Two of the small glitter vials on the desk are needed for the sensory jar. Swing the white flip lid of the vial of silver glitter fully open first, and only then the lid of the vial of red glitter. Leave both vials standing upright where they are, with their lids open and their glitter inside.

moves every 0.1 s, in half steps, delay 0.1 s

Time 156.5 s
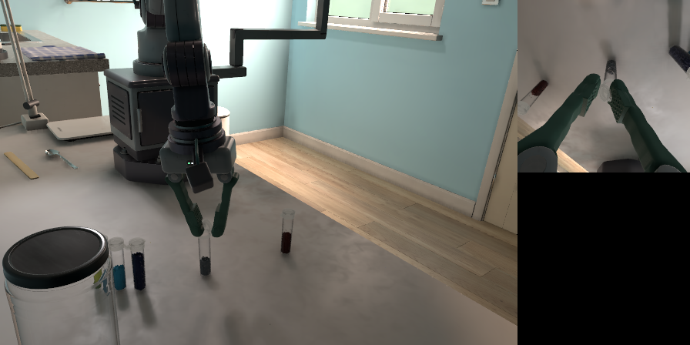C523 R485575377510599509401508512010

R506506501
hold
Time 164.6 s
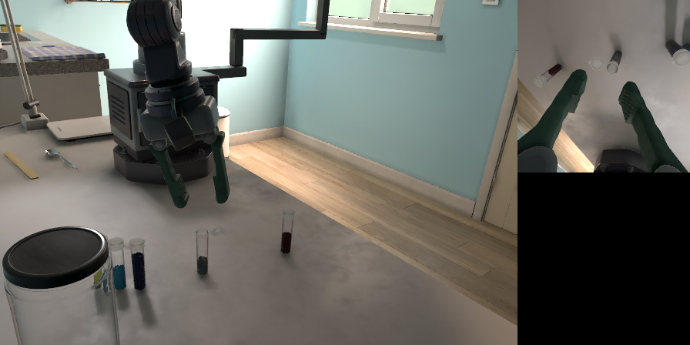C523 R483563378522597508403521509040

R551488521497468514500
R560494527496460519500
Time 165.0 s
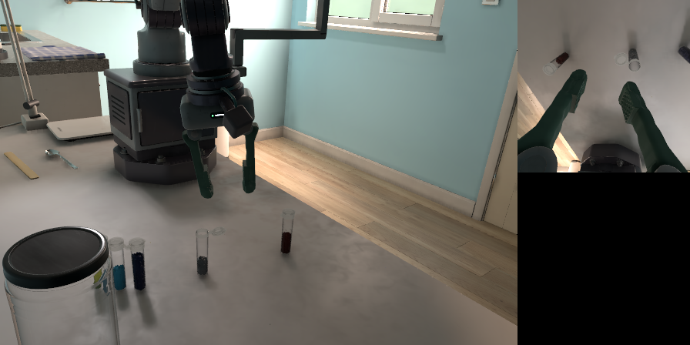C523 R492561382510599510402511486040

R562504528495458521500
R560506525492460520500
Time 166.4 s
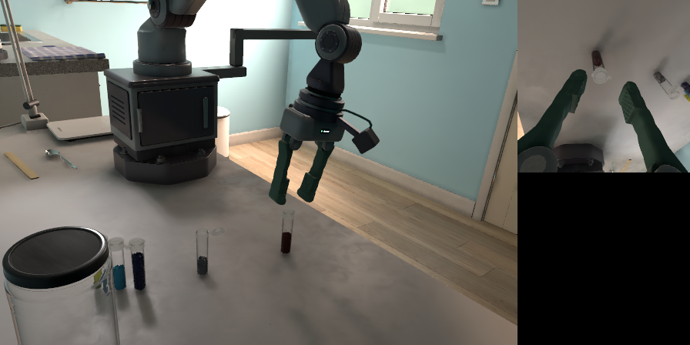C523 R513571393480598500417483446040

R498524501
R499518498
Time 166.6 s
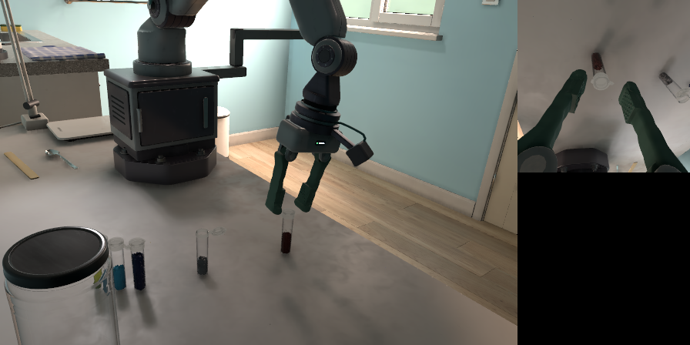C523 R512574393480598500417483447038

R499510498
hold
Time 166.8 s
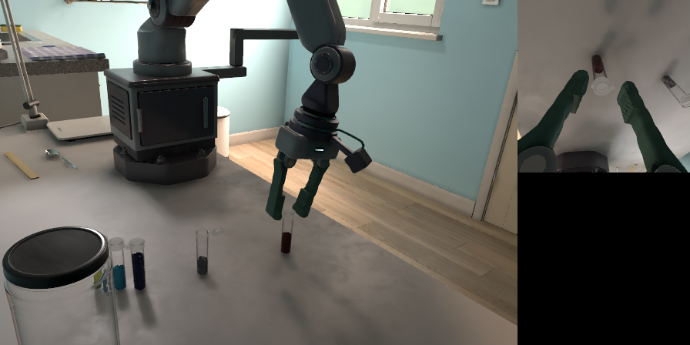C523 R512576393480598500417483447036

hold
hold
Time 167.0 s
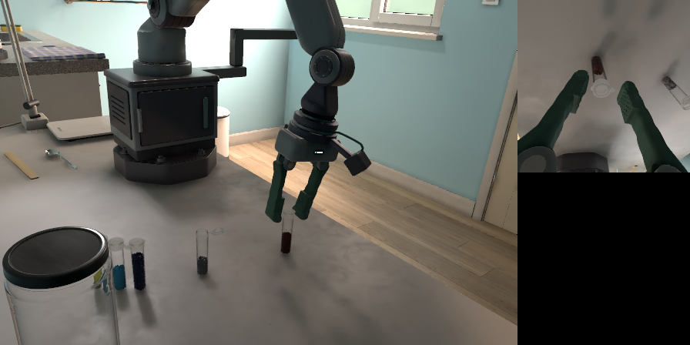C523 R512577393480598500417483447036

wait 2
R501500502500500500495
R503500501500498500491
hold
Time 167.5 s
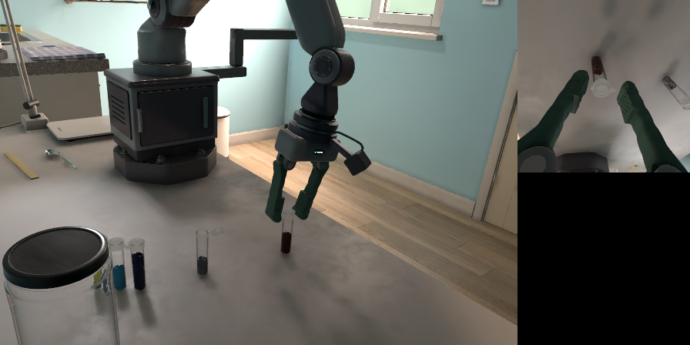C523 R512577393480598500417483447034

hold
R500500500500500500495
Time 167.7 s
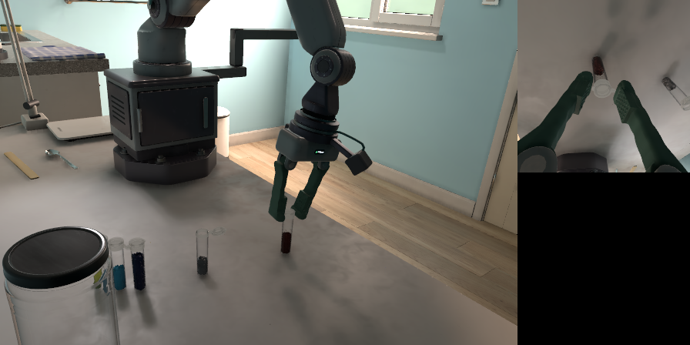C523 R512577393480598500418483446027

hold
R500500500500500500490
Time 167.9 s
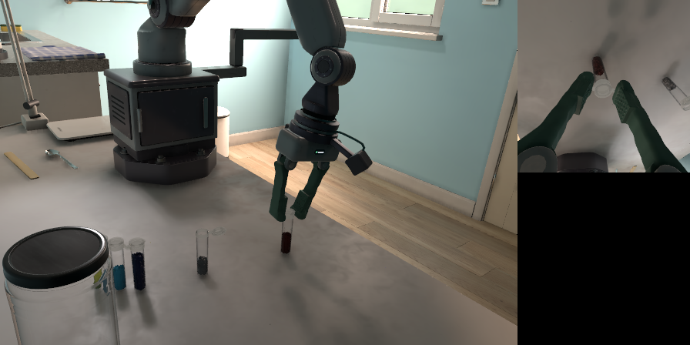C523 R512577393480598500418483446024

R500504500500500500490
R500508500
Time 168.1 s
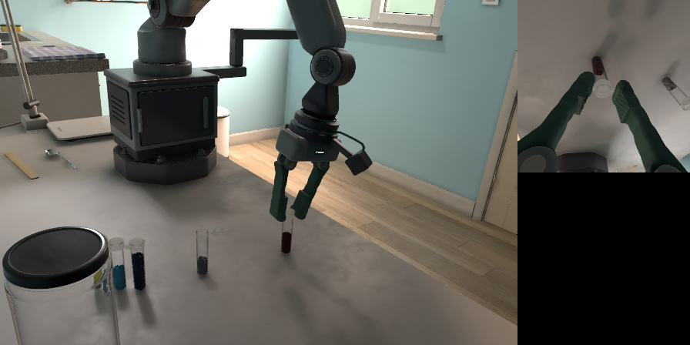C523 R512577393480598500418483446023

R500508500499500498504
hold
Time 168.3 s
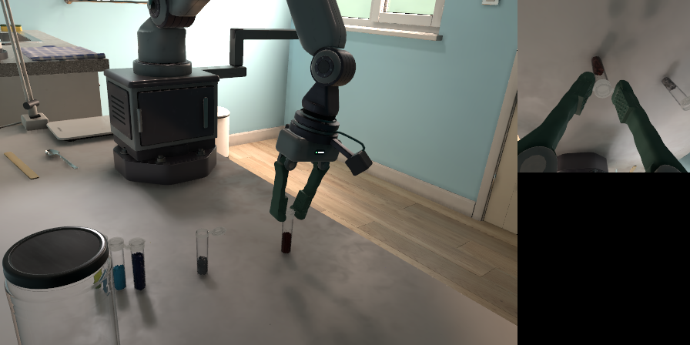C523 R512577393480598500418483446023

R498508501500500500500
hold
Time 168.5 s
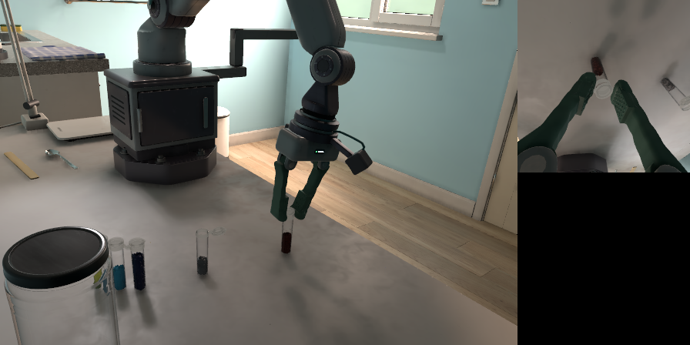C523 R512576393480598499418482446020

R501510504
hold
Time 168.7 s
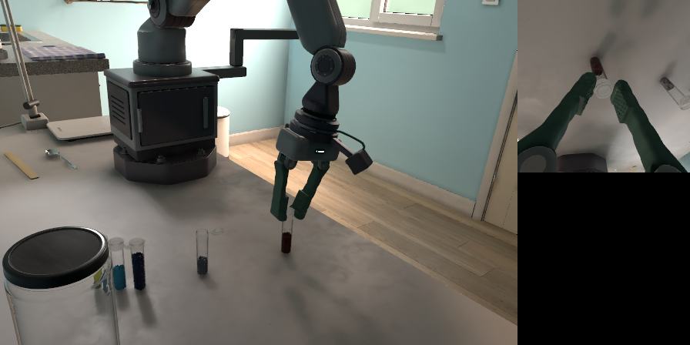C523 R512576393479598499418482446020

hold
hold
R499510503504500495500
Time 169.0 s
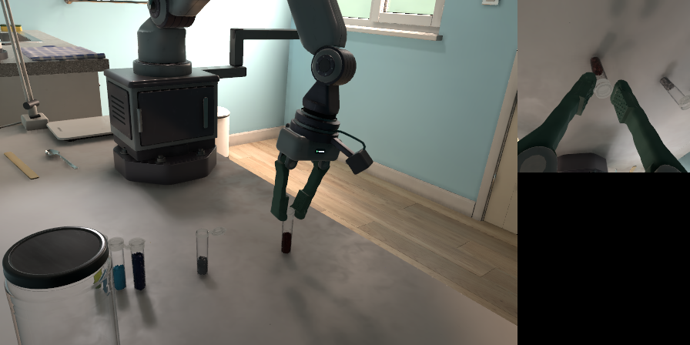C523 R513576393479598499418482446020

R499510503506500491500
R501512504508500490500
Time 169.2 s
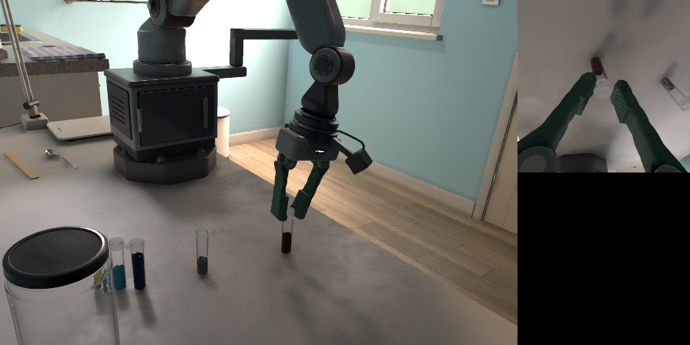C523 R513576393481598500417484446020

R499512506509500489500
R498512504512500485500
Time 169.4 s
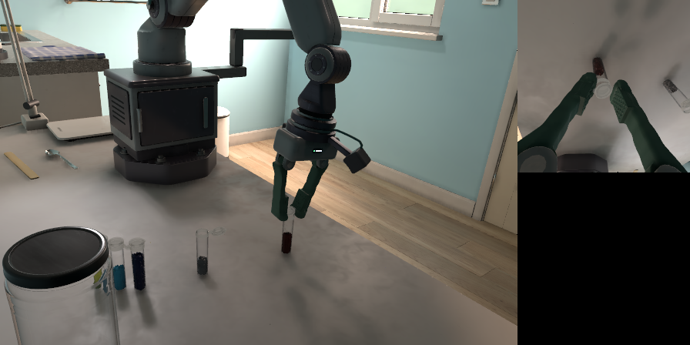C523 R513576393485599502417488446018

R498512504512500485500
R499512503512500482490
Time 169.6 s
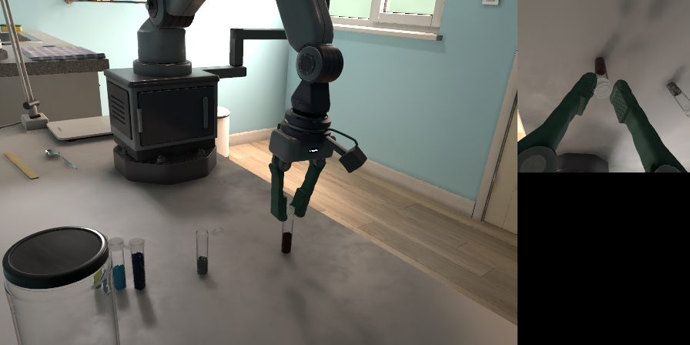C523 R513576393490599506417495445018

R499512503512500482500
R501512504508500487500
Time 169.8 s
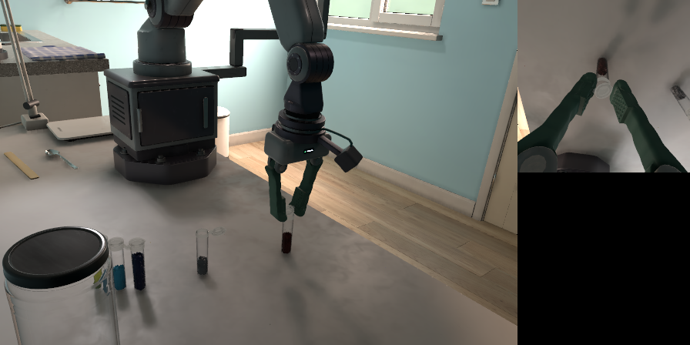C523 R513576393497599510416502445017

R499514506504500495505
hold
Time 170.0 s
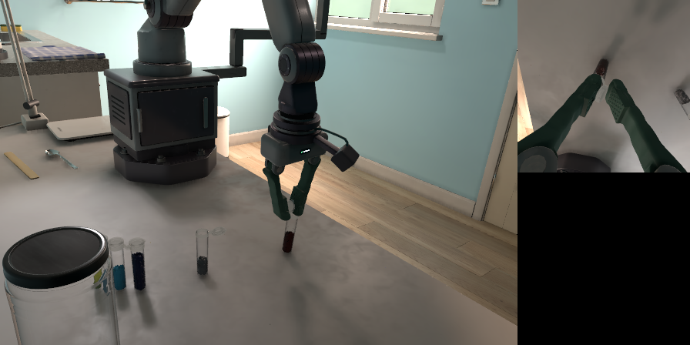C523 R513576393501599512417507445008

hold
hold
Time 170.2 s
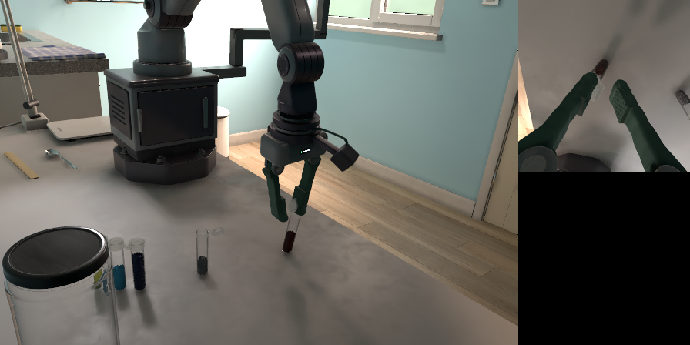C523 R513576393501599512417507445017

hold
hold
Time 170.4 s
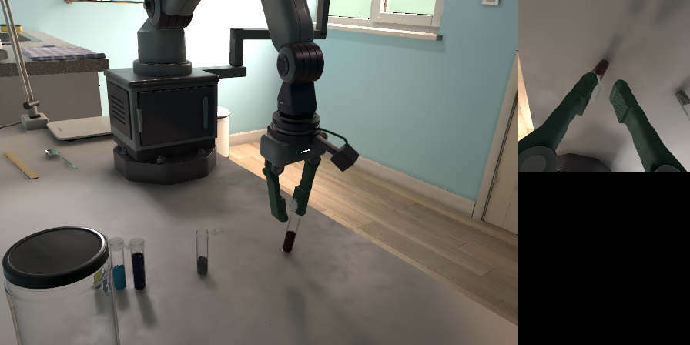C523 R513576393501599512417508445017

hold
R500500500500500500500
hold
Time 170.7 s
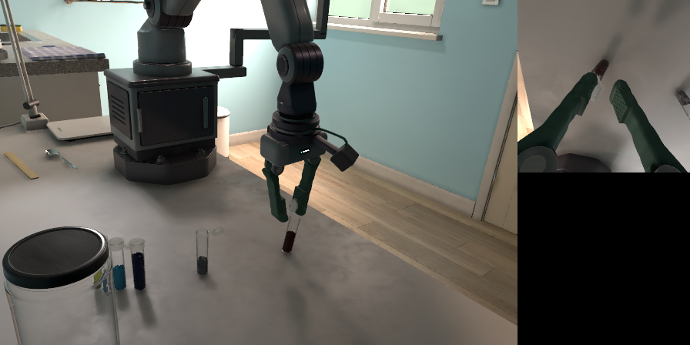C523 R513576393502599512417508445017

hold
hold
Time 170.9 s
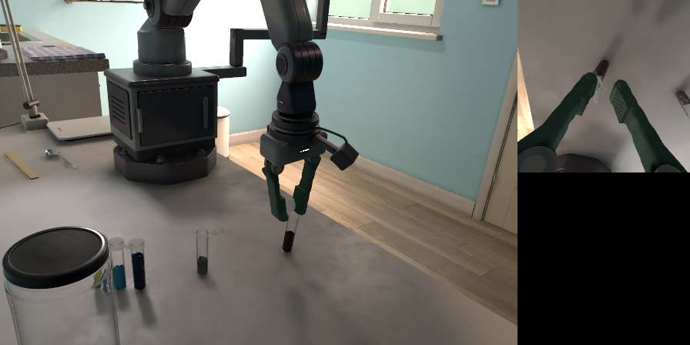C523 R513575393502599512417508445017

hold
R494498499497502509500
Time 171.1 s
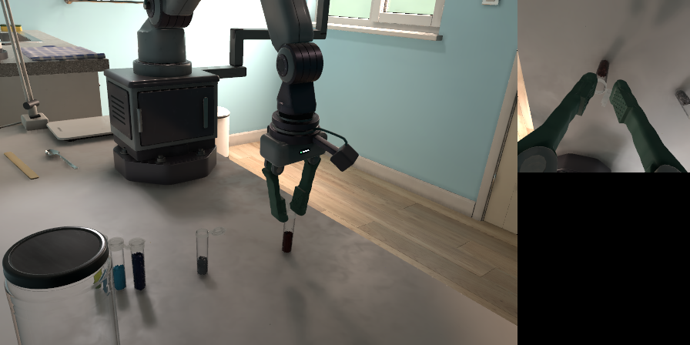C523 R513576393502599512417508445017

R489494498492506517500
R492494498491504518500
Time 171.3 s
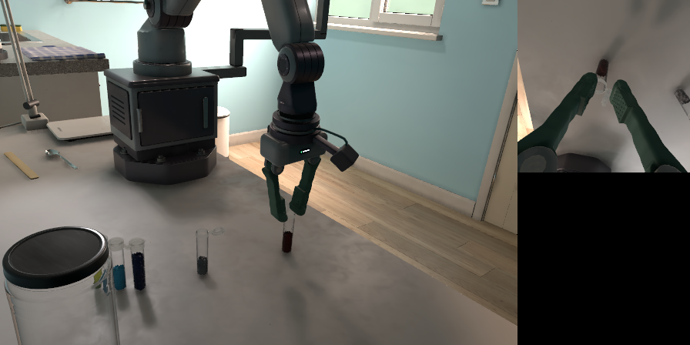C523 R513575392499599511416505446018

R494498499491502518496
R497500499493500512500
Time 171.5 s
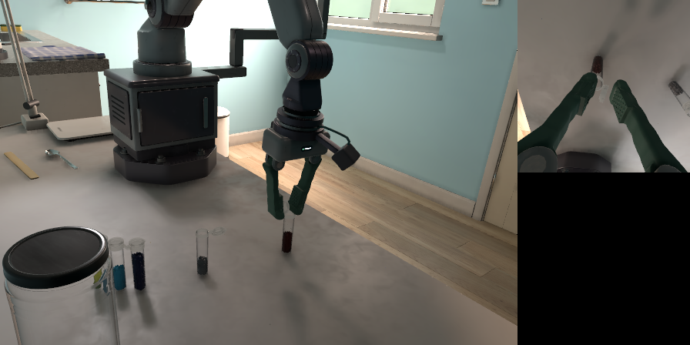C523 R511575392492599507415497447017

R500502500498500504493
R501504502
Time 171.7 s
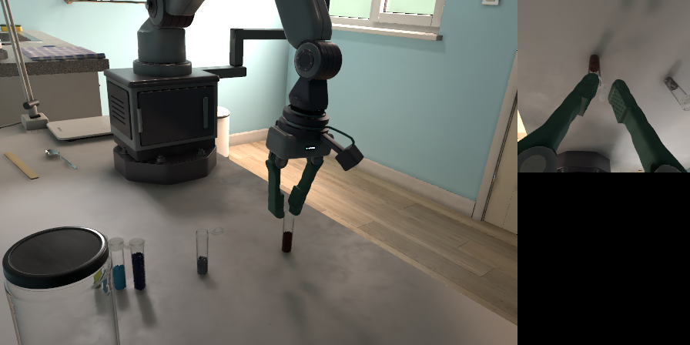C523 R511575392487599504415491448011

R500504500500500500496
R498506501
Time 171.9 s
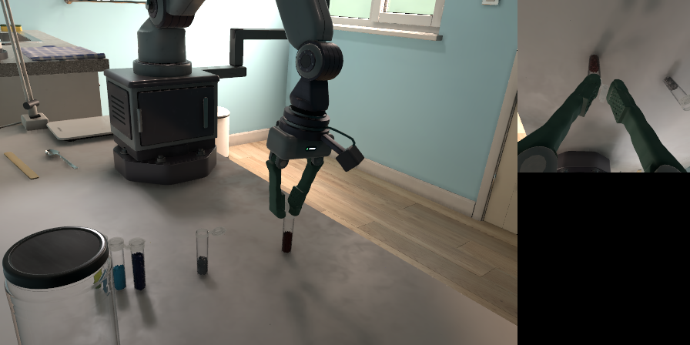C523 R511575392487599504415491448007

hold
hold
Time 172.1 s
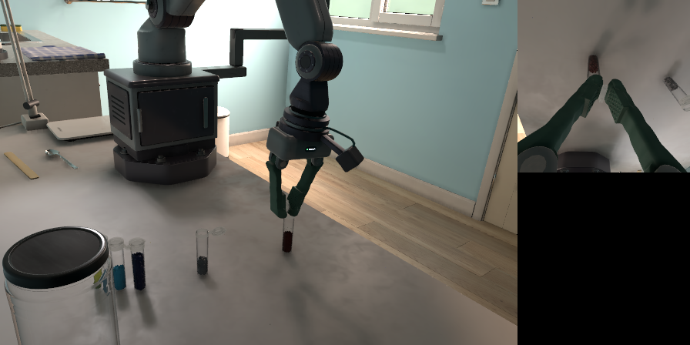C523 R511575392487599504415491448005

R500506500500500500497
hold
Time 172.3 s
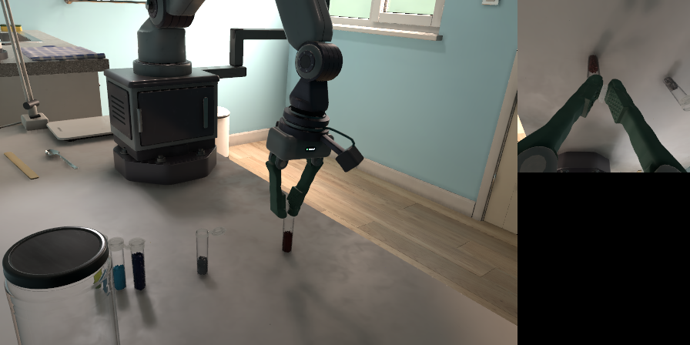C523 R511575392487599504415491448005

R501504502502500496500
R501506502506500491500
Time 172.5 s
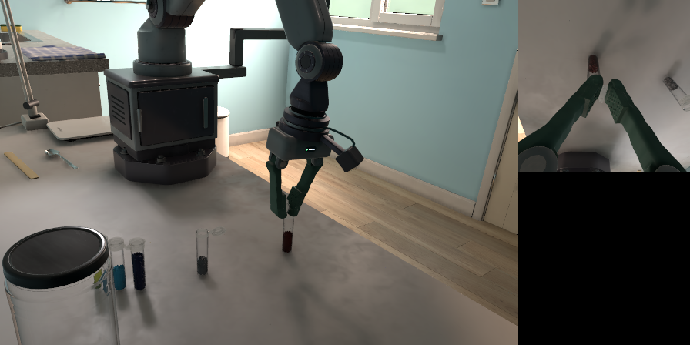C523 R511575392487599504415491448005

R500506500510500483500
R498506501514500478500
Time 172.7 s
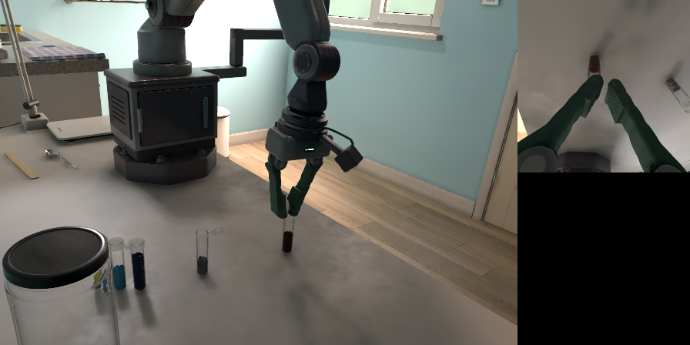C523 R511575392491599507415496447004

R498506501516500474500
R499506503516500474500
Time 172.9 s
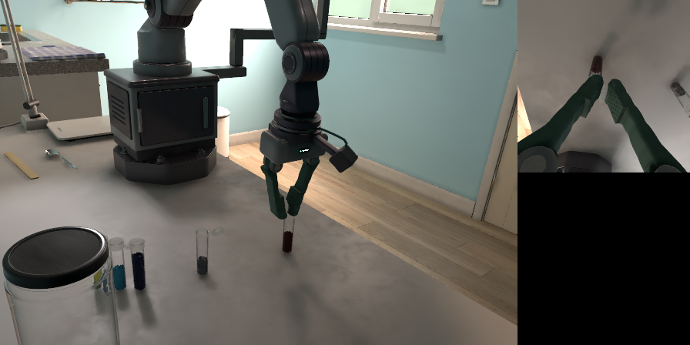C523 R511575392500599513415507448004

R501506502516500474500
R499506503518500473500
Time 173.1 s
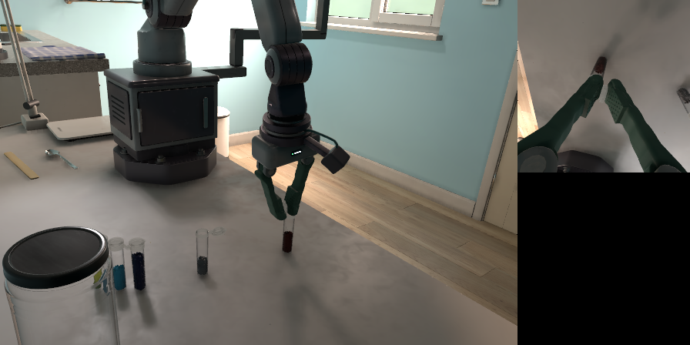C523 R511575392509598519416518448004

R498506501517500472500
R499508503518500473500
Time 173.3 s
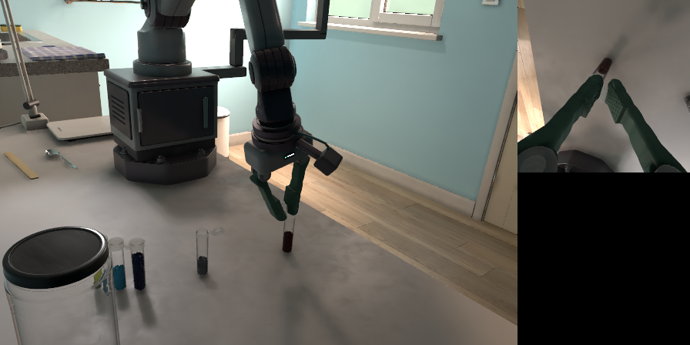C523 R511575392519595525419530450004

R499508503518500473500
R499508503516500474500
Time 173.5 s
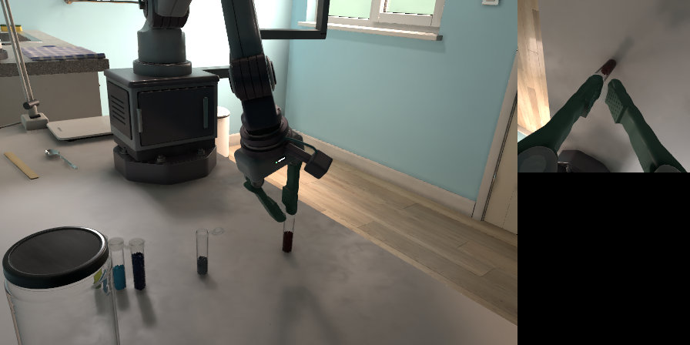C523 R511575392526592530421538452004

R499508503515500475500
R499508503514500481500
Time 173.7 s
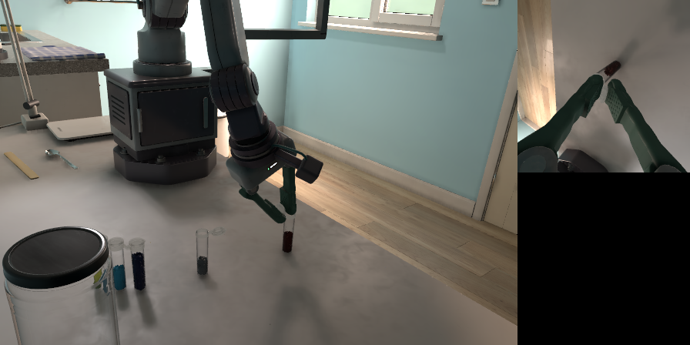C523 R511575392535587535425549455004

R499506503508498487500
hold
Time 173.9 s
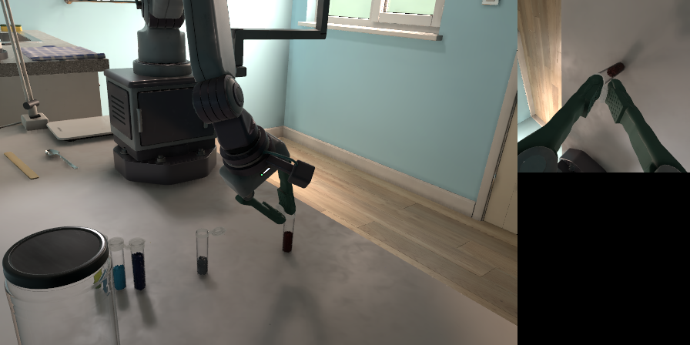C523 R511575392543581540430558458004

hold
hold
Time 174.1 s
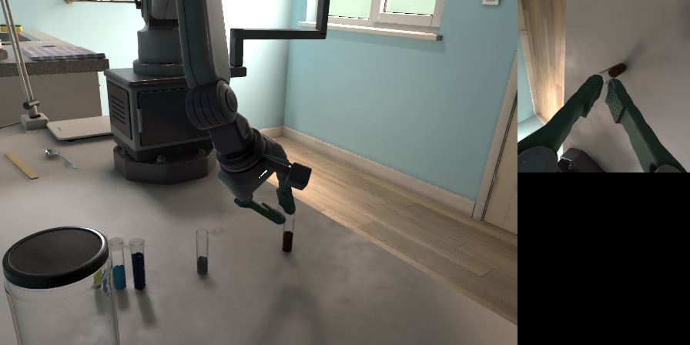C523 R511575392544580541431559457004

hold
R498504501501500502504
hold
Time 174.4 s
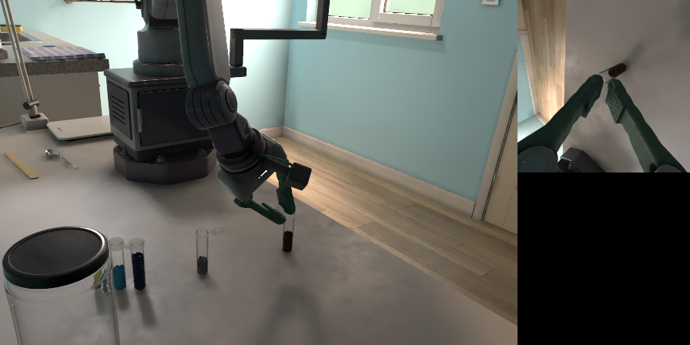C523 R511575392544580541431559457004

R500502500500500500513
hold
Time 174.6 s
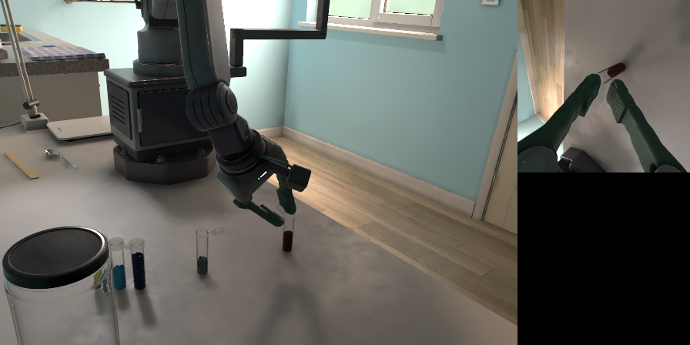C523 R511576392543580541431559458019

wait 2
R497498499
R489486495497498502500
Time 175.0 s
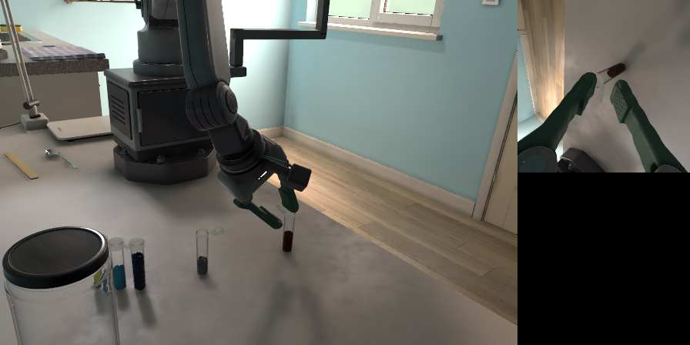C523 R511576392543580541431559458019

R483472492495498506500
R486468493490498514500
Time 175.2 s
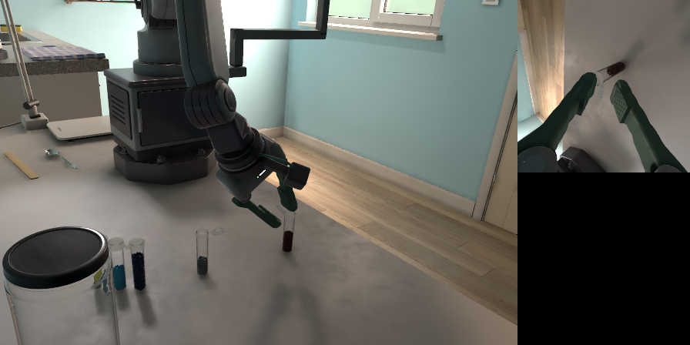C523 R510574392543581540431558457019

R496472498486498522500
R507478503482500527500
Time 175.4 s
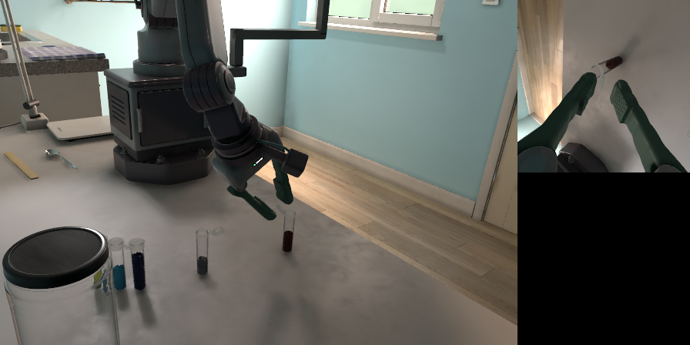C523 R508570391537586536428551453019

R512482507481500530500
R514490510482500531500
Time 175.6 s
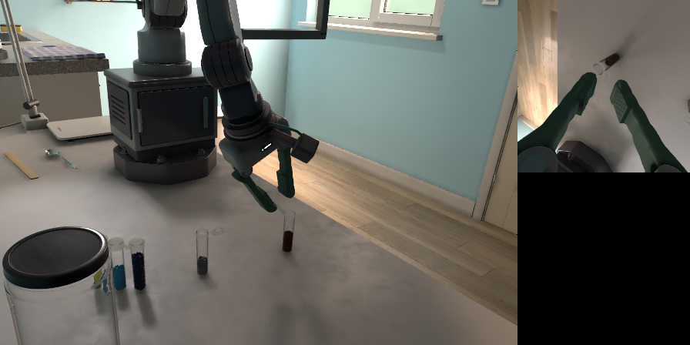C523 R509568391530590531424542451019

R517496510481500532500
R518502509480500531500
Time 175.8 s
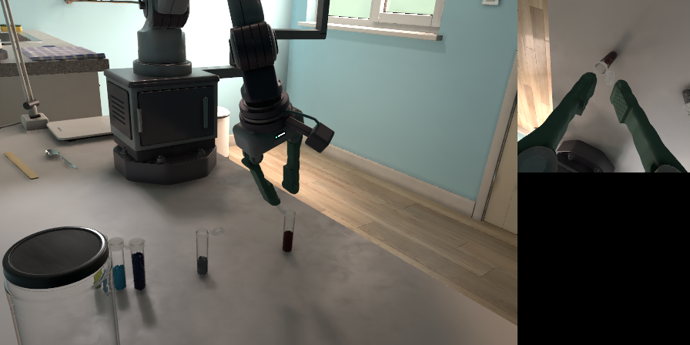C523 R510567392519595525420530448019

R514506507481500530500
R512508507481500530500
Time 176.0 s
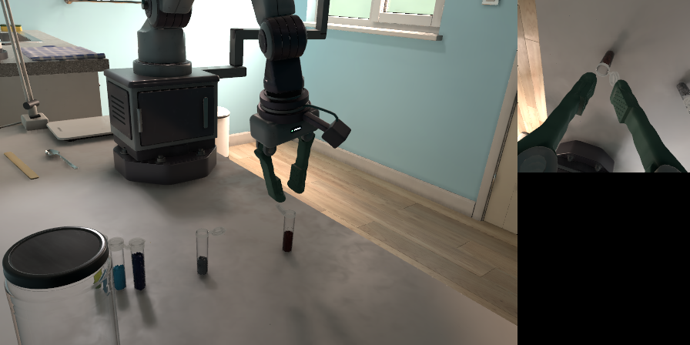C523 R512567393507598517417516446019

R509510506481500530500
R505512504480500531500
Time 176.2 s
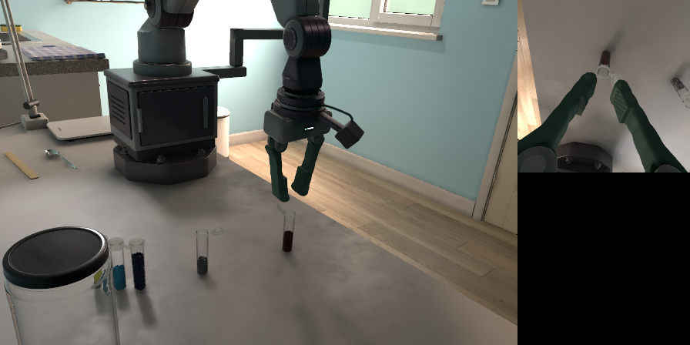C523 R513568394496599510416502446019

R502510503481500530500
R501506502488500518500
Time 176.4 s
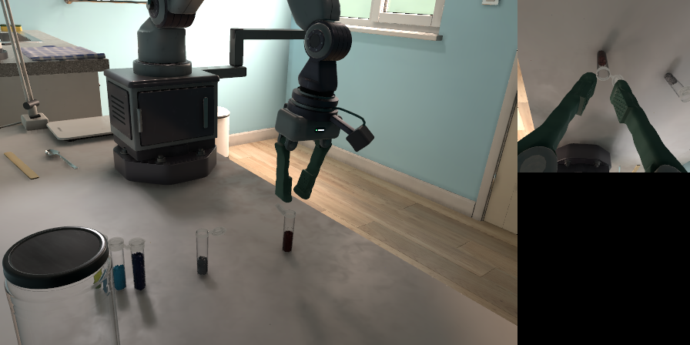C523 R514569394484599503417488446019

hold
R500500500
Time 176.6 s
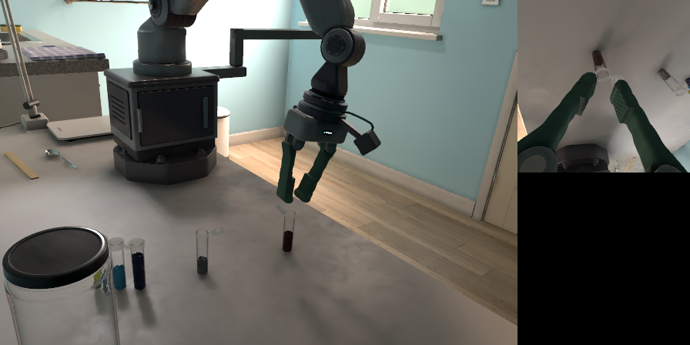C523 R514570395477597497418479447019

hold
R499502498500502500481
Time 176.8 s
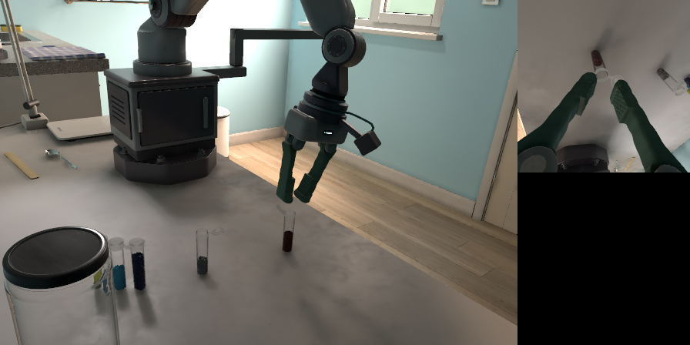C523 R514570395477597497418479447019

R494508499
R492516498500504500500
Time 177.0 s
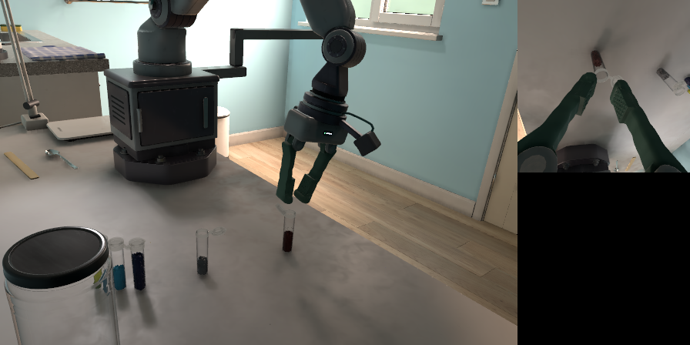C523 R514570394477597497418479447014

R493520497
R498518497
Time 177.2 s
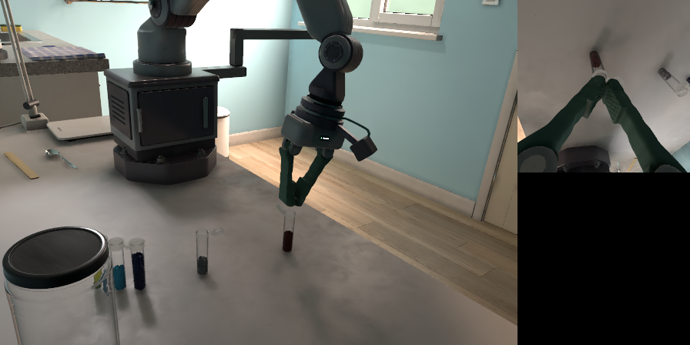C523 R513572394476597498417479448000

R500516500
R500514500
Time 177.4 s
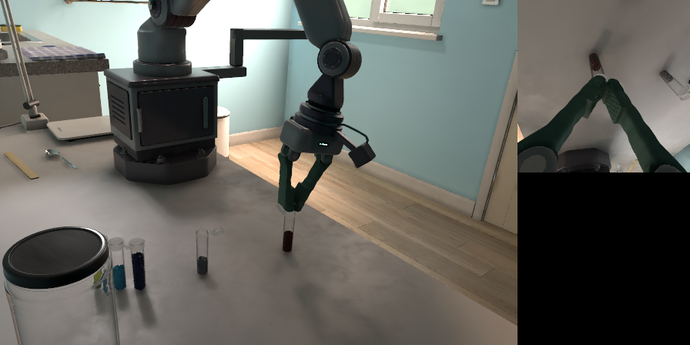C523 R513574394476597498417479449000

R500508500
hold
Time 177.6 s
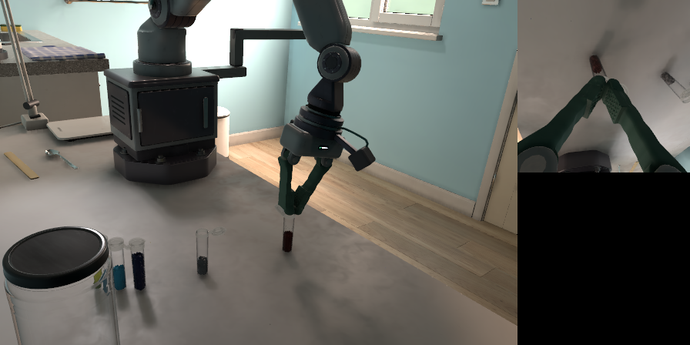C523 R513575394477597497417479449000

hold
R496502501502500499510
